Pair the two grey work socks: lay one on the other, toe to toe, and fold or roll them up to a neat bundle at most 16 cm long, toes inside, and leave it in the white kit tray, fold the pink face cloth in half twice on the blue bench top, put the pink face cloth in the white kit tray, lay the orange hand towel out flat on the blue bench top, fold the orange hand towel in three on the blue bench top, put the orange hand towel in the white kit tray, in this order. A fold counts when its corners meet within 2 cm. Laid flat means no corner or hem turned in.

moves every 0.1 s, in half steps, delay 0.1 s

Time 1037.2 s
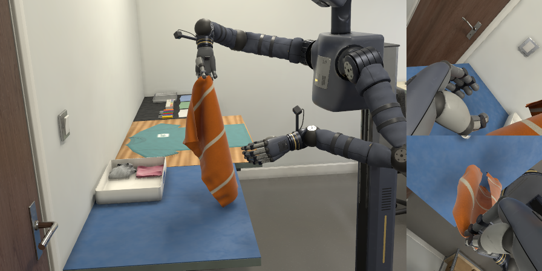C515 R497565691509536407487593535000t514540626i522551626m504550627r488547622l473549609e535542794 L532622654412520544545500589040t515481624i521426625m504425626r488425622l473423609e648623608

hold
hold
hold
hold
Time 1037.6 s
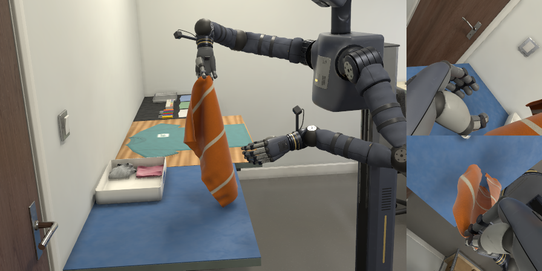C515 R497565691509536407487593535000t514540626i522551626m504550627r488547622l473549609e535542794 L532622654412520544545500589040t515481624i521426625m504425626r488425622l473423609e648623608

hold
hold
hold
hold
hold
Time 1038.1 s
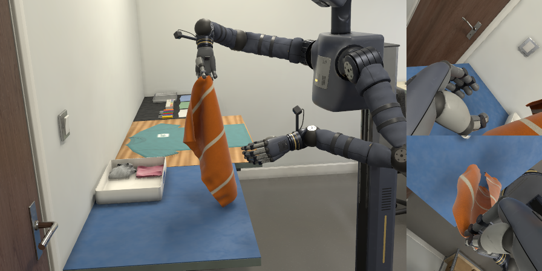C515 R497565691509536407487593535000t514540626i522551626m504550627r488547622l473549609e535542794 L532622654412520544545500589040t515481624i521426625m504425626r488425622l473423609e648623608

hold
hold
hold
hold
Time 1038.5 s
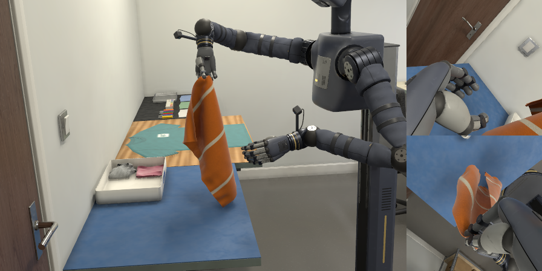C515 R497565691509536407487593535000t514540626i522551626m504550627r488547622l473549609e535542794 L532622654412520544545500589040t515481624i521426625m504425626r488425622l473423609e648623608

hold
hold
hold
hold
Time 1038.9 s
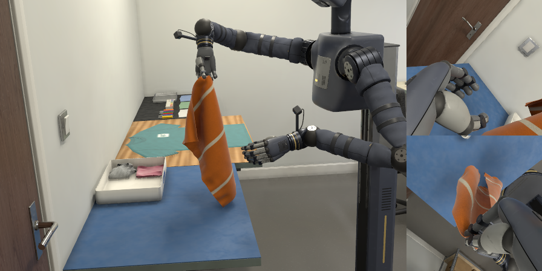C515 R497565691509536407487593535000t514540626i522551626m504550627r488547622l473549609e535542794 L532622654412520544545500589040t515481624i521426625m504425626r488425622l473423609e648623608

hold
hold
hold
L488498497500508500500
L471496494500518500500
